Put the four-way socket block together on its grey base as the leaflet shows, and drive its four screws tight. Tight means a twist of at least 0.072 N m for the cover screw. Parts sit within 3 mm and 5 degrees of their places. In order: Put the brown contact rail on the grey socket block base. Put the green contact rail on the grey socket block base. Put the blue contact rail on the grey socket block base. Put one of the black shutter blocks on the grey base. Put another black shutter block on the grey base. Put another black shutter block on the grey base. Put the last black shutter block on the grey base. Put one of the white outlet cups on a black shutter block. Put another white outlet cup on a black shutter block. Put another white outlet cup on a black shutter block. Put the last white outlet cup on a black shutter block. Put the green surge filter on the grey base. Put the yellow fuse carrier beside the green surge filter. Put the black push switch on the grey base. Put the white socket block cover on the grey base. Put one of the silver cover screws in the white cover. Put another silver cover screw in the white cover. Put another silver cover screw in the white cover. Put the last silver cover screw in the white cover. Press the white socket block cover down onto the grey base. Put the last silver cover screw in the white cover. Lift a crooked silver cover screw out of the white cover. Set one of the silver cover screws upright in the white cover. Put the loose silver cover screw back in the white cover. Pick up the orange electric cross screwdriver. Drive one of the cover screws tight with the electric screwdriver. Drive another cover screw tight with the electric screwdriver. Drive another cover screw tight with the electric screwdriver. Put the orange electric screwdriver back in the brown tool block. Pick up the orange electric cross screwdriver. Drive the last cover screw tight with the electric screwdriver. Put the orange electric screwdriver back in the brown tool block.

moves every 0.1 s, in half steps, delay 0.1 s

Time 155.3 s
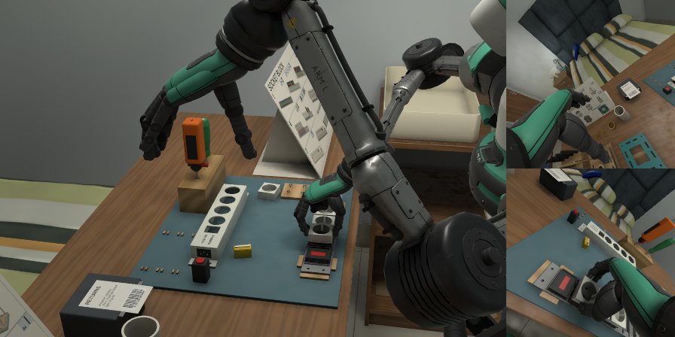C527 R531681526501600499403501523044t515516624i524575625m506575625r490542556l478541551e599609591 L480580420500600500598500479096t515512623i521394624m504394625r487393622l472396602e542590367

R502504499t503530493r499501500
hold
hold
R500500500t501515498i499492499m500492498
Rt499500500i500500501m500499500r501500500
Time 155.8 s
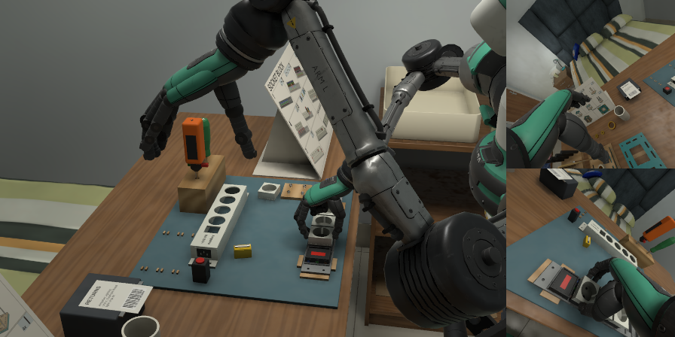C527 R531682526501600499403501523044t515516624i524575625m506575625r489543556l478541551e599610590 L480580420500600500598500479096t515512623i521394624m504394625r487393622l472396602e542590367

Rt500499500i500501500m500501500
Rt500499500i500502500m500502500
Rt500499500i500502500m500502500
Rt500498500i500503500m500503500
Rt500494500i500507500m500507500r500498503l500500502
Rt500496500r499499504l500499503
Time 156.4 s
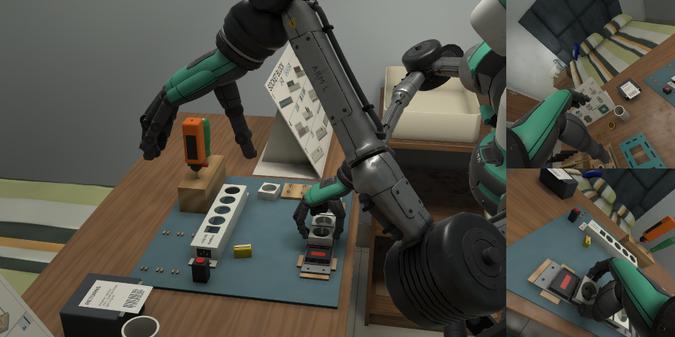C527 R531682526501600499403501523051t515512625i524578626m506578626r491543556l478541551e599610590 L480580420500600500598500479096t515512623i521394624m504394625r487393622l472396602e542590367

Rt500498500r500497505l501498506
Rt500501500r500499506l500499504
R500492500l500500503
R500476500r500501503l500500502
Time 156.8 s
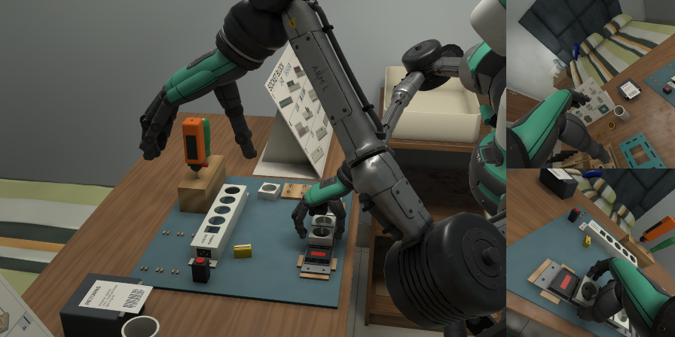C527 R531682526501600499403501523060t515509625i524584626m506584626r490540562l478540556e599610590 L480580420500600500598500479096t515512623i521394624m504394625r487393622l472396602e542590367

R496466508500494500500r500500502
R491466523502484499500l501500501
R482476541505472496500l501500501
R476484556506462495500
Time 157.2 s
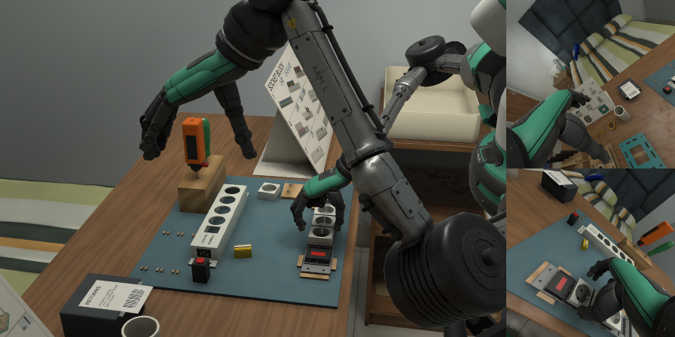C527 R530676528501600500402501518059t515510625i524584626m506584626r490540566l478540558e602607592 L480580420500600500598500478096t515512623i521394624m504394625r487393622l472396602e542590367

R471492565507456496500l500499501
R469496570507454496500
R469498570509452498500
R469498570509452498500
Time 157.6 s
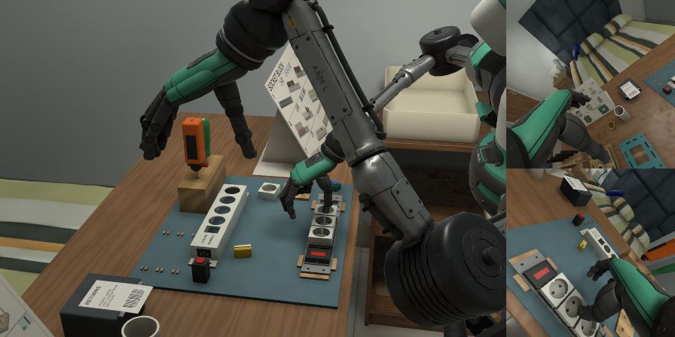C527 R525675541504600505401504490059t515510625i524584626m506584626r490540566l479539559e610602594 L480580421500600500598500478096t515512623i521394624m504394625r487393622l472396602e542590367

R469502570509450498500
R469502570508450501500
R471504571508450501500
R472504570508452501500
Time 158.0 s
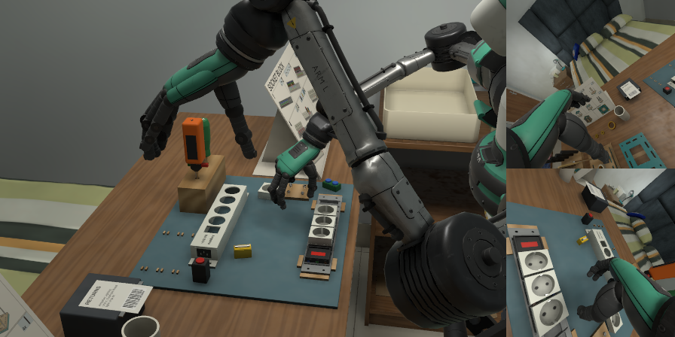C527 R519675555502599512410507458059t515510625i524584626m506584626r490540566l479539559e612600595 L480580420500600500598500479096t515512623i521394624m504394625r487393622l472396602e542590367

R471504568510450502500
R471506568510450502500e472500495
R471508568508450504500e468502493
R471508568508450504500
